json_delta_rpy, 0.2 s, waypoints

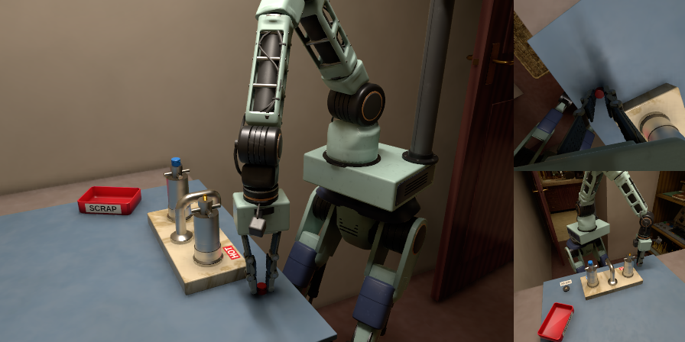R 464 91 42, -1 0 -100, 82 -57 -1, 20. Base. Camera 992 601 581, -66 -65 -39, -70 71 0

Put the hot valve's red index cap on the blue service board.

{"arm": {"position": {"x": -0.2, "y": -0.4, "z": -6.8}, "rotation": {"roll": 0.0, "pitch": -0.1, "yaw": 0.1}, "grip": 0.00}}
